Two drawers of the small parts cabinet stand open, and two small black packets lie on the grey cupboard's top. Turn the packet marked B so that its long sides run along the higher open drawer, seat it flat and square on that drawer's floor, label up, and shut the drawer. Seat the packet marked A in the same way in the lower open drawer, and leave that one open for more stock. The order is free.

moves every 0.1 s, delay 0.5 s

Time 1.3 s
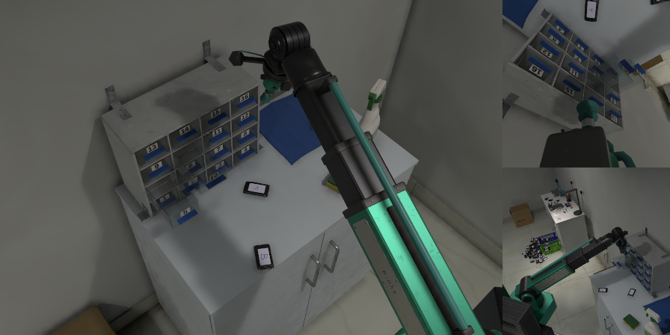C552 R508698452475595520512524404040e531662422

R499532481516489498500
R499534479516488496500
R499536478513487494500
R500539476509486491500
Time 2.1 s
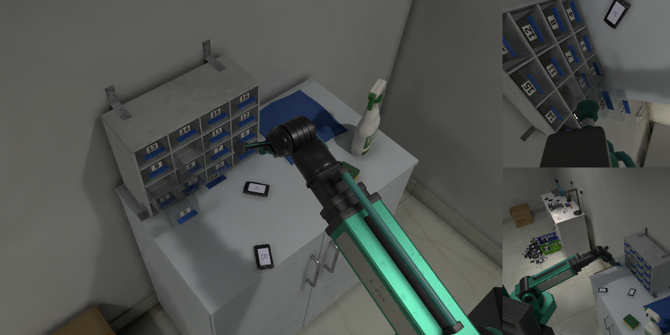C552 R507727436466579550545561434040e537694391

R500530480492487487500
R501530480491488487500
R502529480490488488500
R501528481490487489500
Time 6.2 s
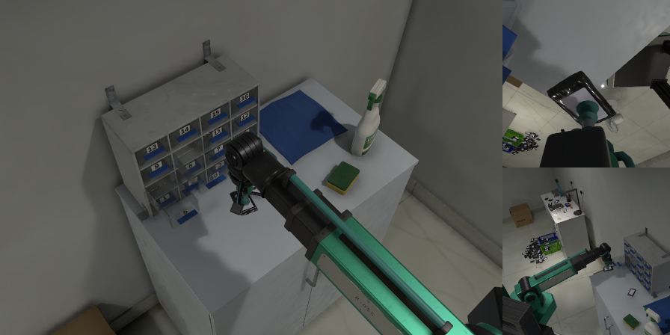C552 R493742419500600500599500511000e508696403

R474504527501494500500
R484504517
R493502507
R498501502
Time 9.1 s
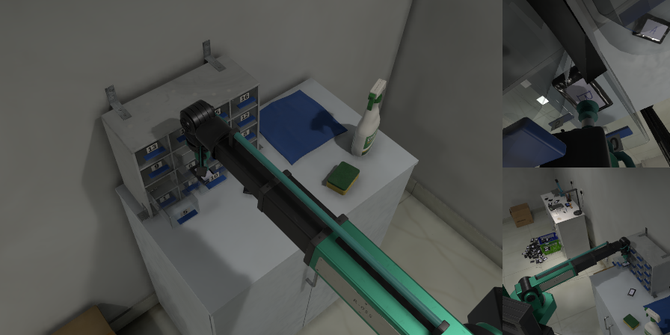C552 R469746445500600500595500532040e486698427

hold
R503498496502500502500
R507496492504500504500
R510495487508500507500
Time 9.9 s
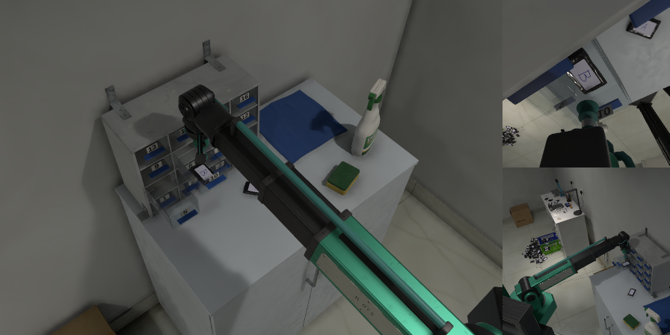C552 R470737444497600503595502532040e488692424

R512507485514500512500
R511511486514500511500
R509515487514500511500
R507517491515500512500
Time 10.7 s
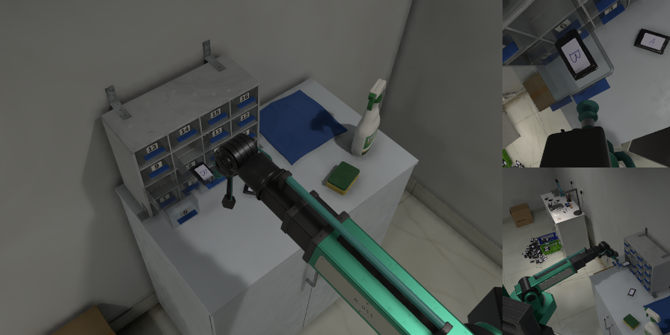C552 R481741430465583544591519537040e513702392

R493506509504500503500
R492503511502500501500
R490500512
R486500518
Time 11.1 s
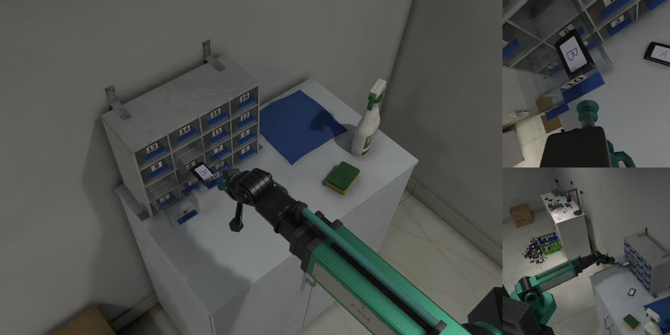C552 R481748429454568557588525540040e521716383

R481500524
R476500530
R474500532
R473500533
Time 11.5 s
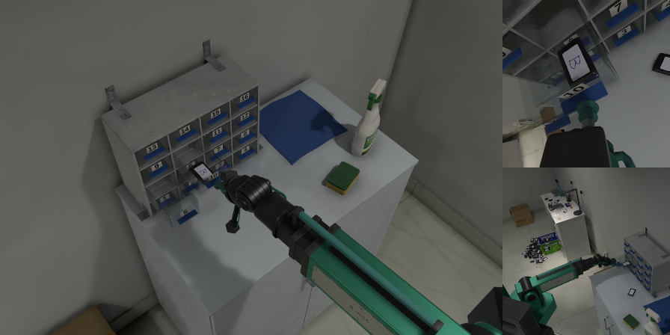C552 R478750433452564560587526541040e518718386

R476500530
R482500523
R489500515
R495500507
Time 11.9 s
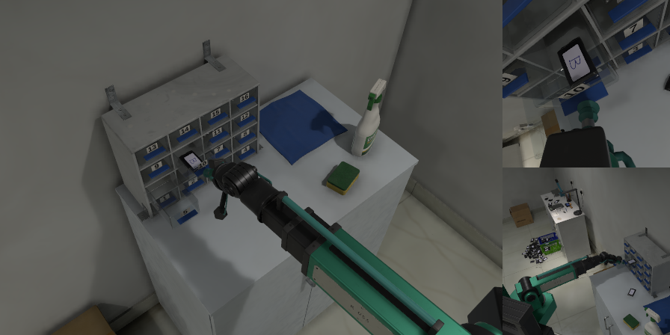C552 R468750445452564560587526541040e508718398

hold
hold
hold
R501500498
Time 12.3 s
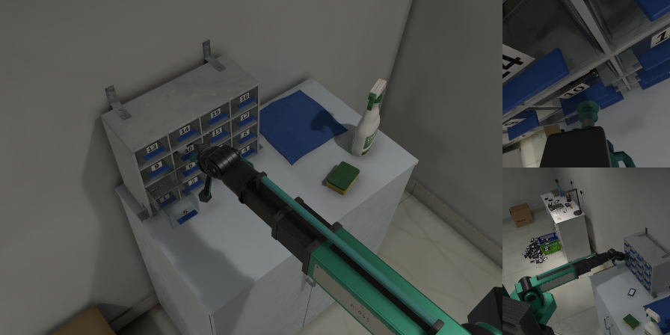C552 R460750456452564560587526541040e500719408

R505501495
R513503489498499498500
R522506485496499495500
R528509488493498491500
R529513495490497488500
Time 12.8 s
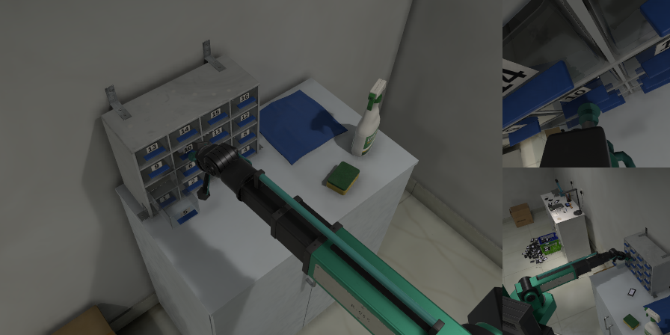C552 R460750456452564560587526541040e500718408

R529516501488496487500
R529517504488495487500
R528517506488495486500
R527518507488495486500
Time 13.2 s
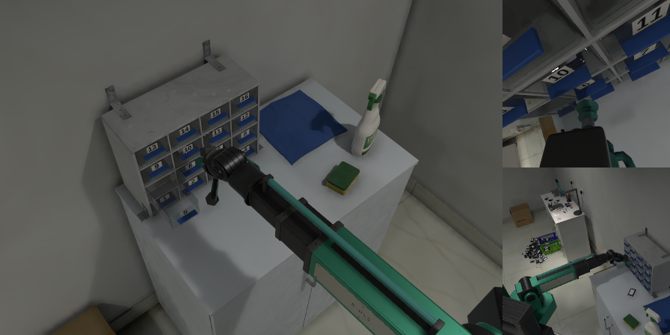C552 R469752451456571555588522542040e506718405

R527518508488496487500
R527518509487496487500
R527518510487495488500
R525518510487495488500
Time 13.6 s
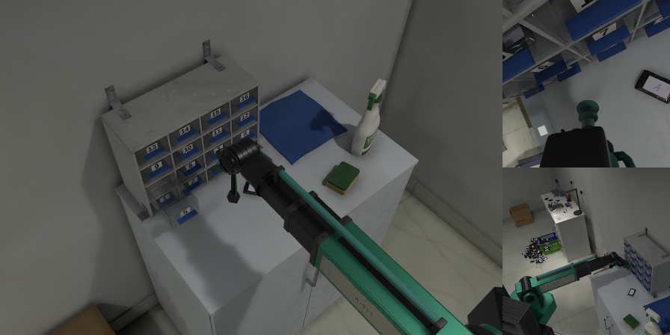C552 R481759452469587539589512545040e512717413

R525518511487495488500
R524517510488495489500
R521515509491496492500
R514510506494498495500
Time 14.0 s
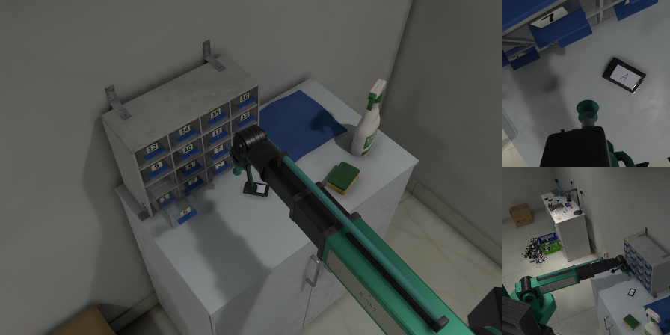C552 R494768456486597517586504550040e515720425

R507505503
hold
hold
R500500500
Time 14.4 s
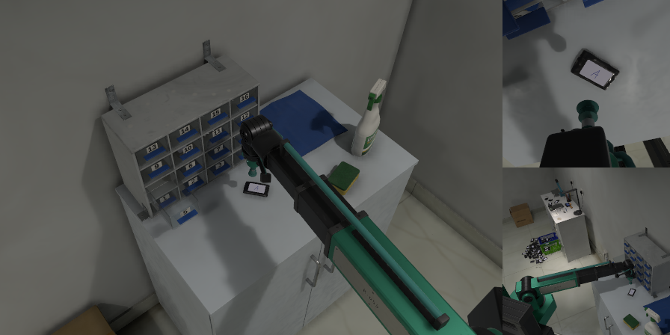C552 R503775460498600502583500555040e517725437

R500502500
R500512500
R499524500500500500460
R499533501
R500536501
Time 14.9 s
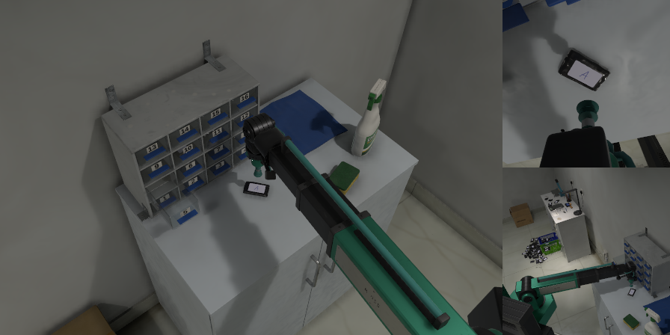C552 R505776461500600500583500556040e517726439

R500529500
R500519500
R500511500
hold
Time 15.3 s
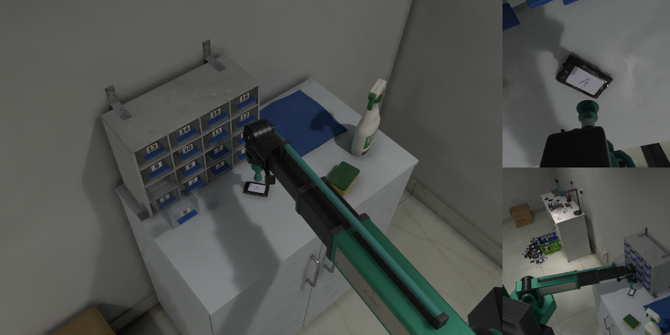C552 R505785461500600500583500556040e517734440

R500498499
R499491499
R497477497500502500500
R493466495500505500500
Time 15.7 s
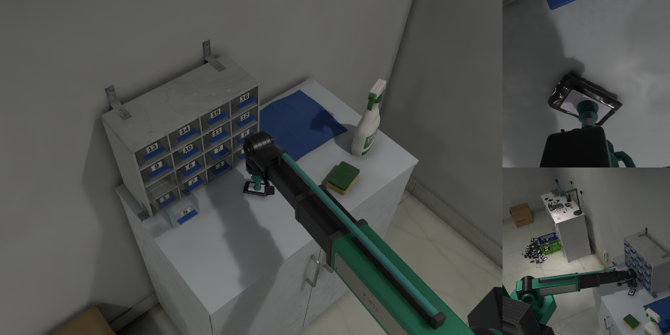C552 R505794461500600500583500556000e517742440

R488461491500508500500
R485463489500510500500
R487472490500508500500
R491482493500506500500
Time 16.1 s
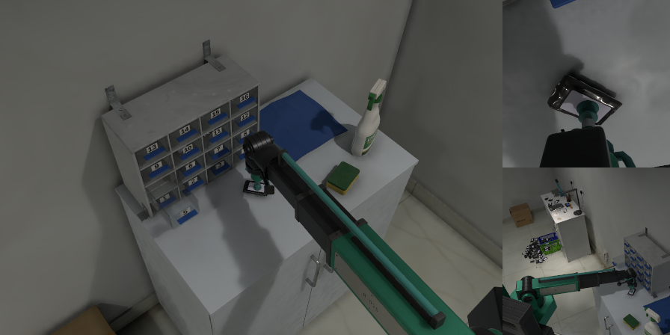C552 R504788460500600500584500554000e517738439

R495492497
hold
hold
hold
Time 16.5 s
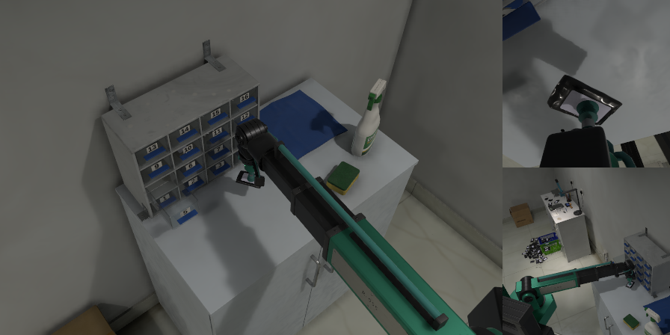C552 R499774456500600500590500544000e512725435

R496496497500501500500
R489490493500503500500
R480482487500507500500
R472476481500510500500
R467473479500512500500
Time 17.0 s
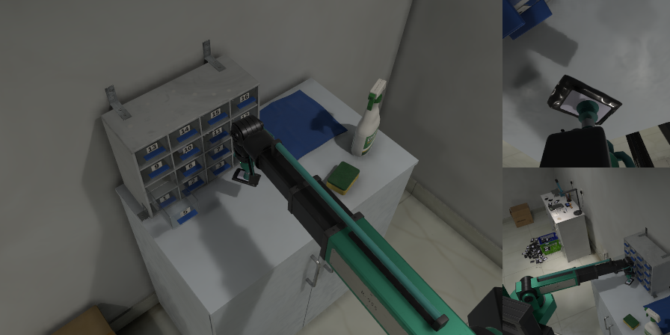C552 R498772456500600500591500541000e511723435

R465474478499513500500
R463478478499513500500
R460481477500513500500
R458485478500513501500
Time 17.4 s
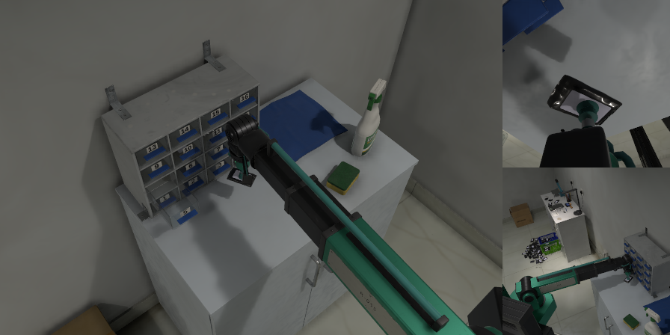C552 R491767452500600500594500535000e504717430

R457489479500514501500
R457496480500513500500
R459501483500512500500
R468503488500508500500
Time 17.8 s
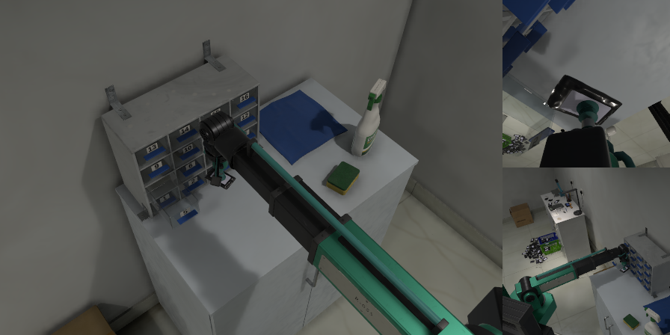C552 R476756442501600500599499516000e490708422

R480503493500504501500
R491502496
hold
R500500500
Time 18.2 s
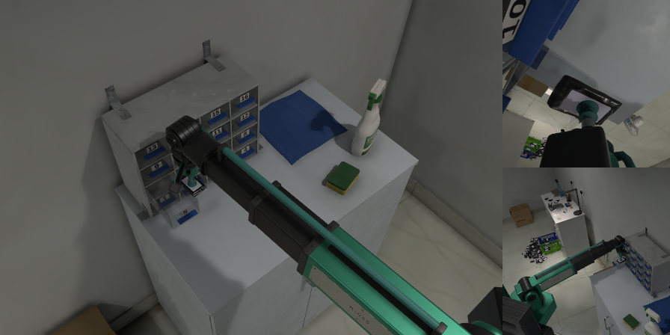C552 R457753433500600500600500496000e473706415

hold
R500501500
R500508500
R500518500
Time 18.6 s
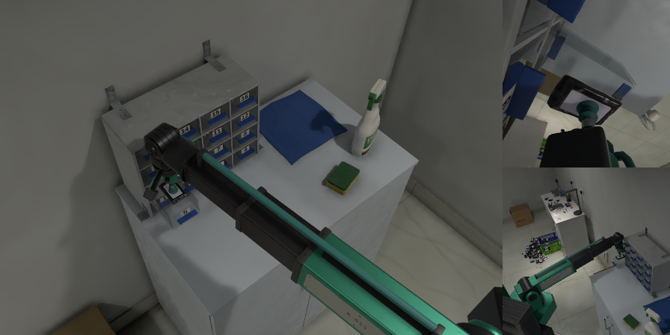C552 R450754430500600500600500490000e469707413

R500532501
R500540500
R500535500
R500524500
R500513500
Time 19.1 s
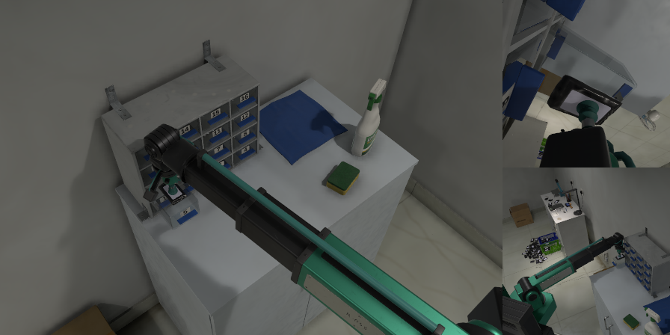C552 R450756430500600500600500490000e469710413

R500507500500500500530
R500502500
hold
hold
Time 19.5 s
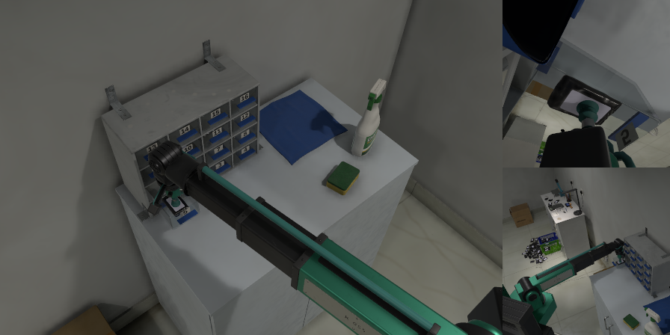C552 R450772430500600500600500490000e469722414

hold
hold
R500499500
R500492500
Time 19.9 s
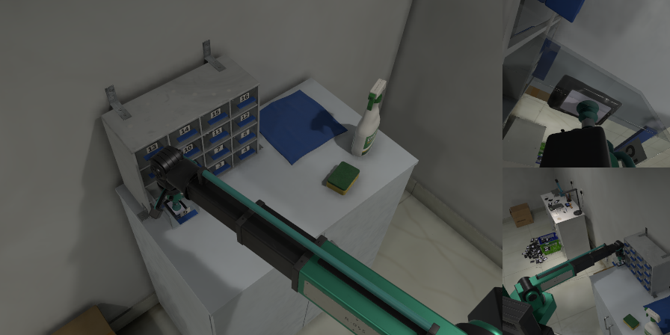C552 R450773430500600500600500490000e469724414

R500481500
R500466500
R500455499501500501500
R504453495505500506500
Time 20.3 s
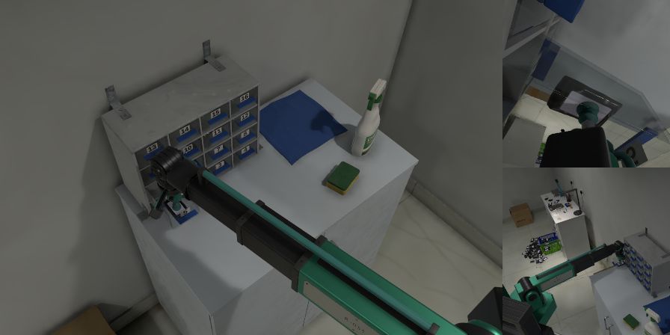C552 R450773430500600500600500490040e469724413

R508458489509500511500
R513464483511500514500
R517467479512500515500
R520472476512500515500
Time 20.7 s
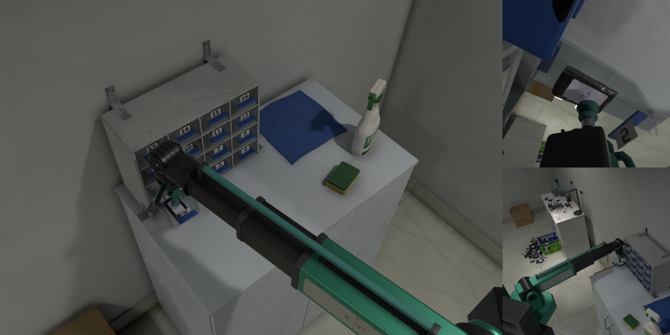C552 R450763430499600501600501490040e469712413

R521474474512500515500
R521477473512500515500
R520479475511500514500
R517483479508500510500
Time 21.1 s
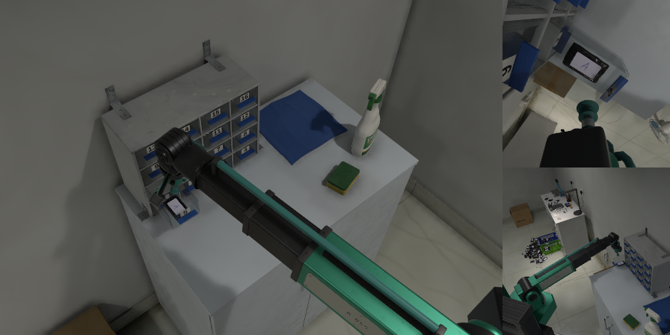C552 R454745425483598514598518492040e483700400

R512488485505500506500
R505495493
hold
R500500500500500500500
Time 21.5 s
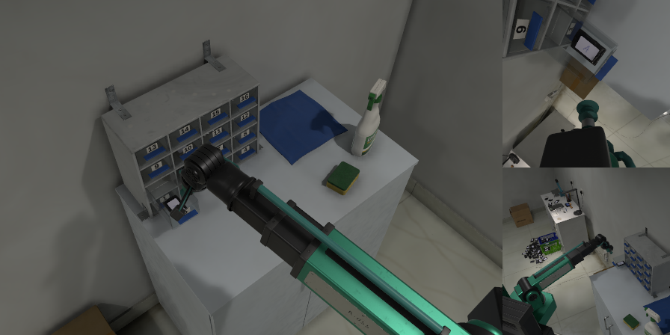C552 R463734413462587530591541497040e502696381

R500500500
hold
hold
hold
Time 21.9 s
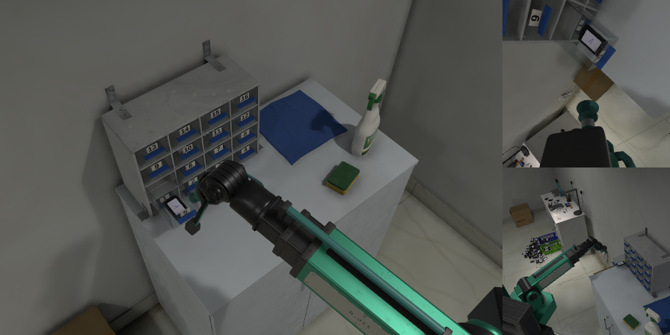C552 R467730408455582536588548500040e508695375

hold
hold
hold
hold
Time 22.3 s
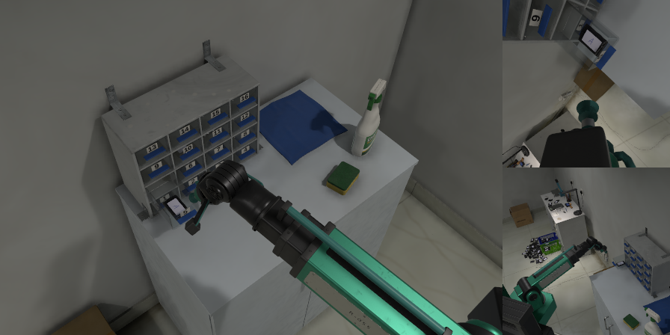C552 R467730408455582536588548500040e508695375

hold
hold
hold
hold
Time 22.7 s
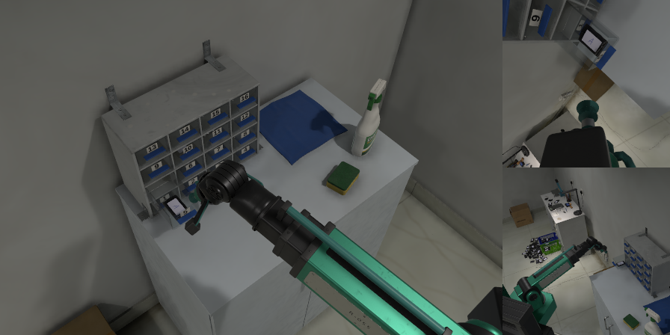C552 R467730408455582536588548500040e508695375

done
